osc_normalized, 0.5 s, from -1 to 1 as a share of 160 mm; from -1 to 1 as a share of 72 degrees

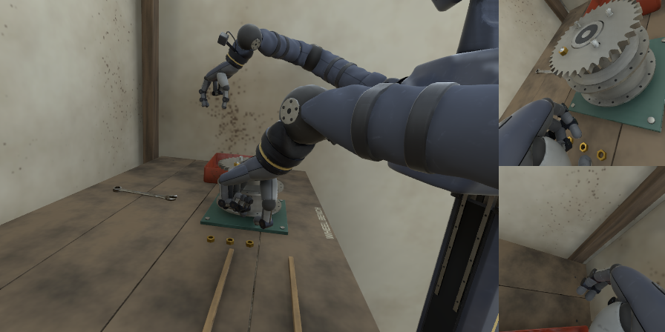R 595 -337 241, 0 0 -100, 80 -60 0, 61, tips 15 9 124, 24 84 125, 6 85 125, -10 40 66, -21 39 59. L 513 108 45, 0 1 -100, -58 81 0, 12, tips 17 -28 107, 18 -66 108, 6 -44 74, -10 -40 66, -21 -39 60. Base. Camera 572 515 246, -12 -96 -23, -99 11 8

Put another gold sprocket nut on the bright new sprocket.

[0.000, 0.000, 0.000, 0.000, 0.000, 0.000, -0.26, 0.000, 0.000, 0.000, 0.000, 0.000, 0.000, 0.000, 0.000, 0.000, 0.000, 0.000, 0.000, 0.000, 0.000, 0.000, -0.014, 0.002, -0.222, -0.002, -0.001, -0.044, 0.75, 0.000, 0.000, 0.000, 0.000, 0.000, 0.000, 0.000, 0.000, 0.000, 0.000, 0.000, 0.000, 0.000, 0.000, 0.000, 0.000, 0.000, 0.000]
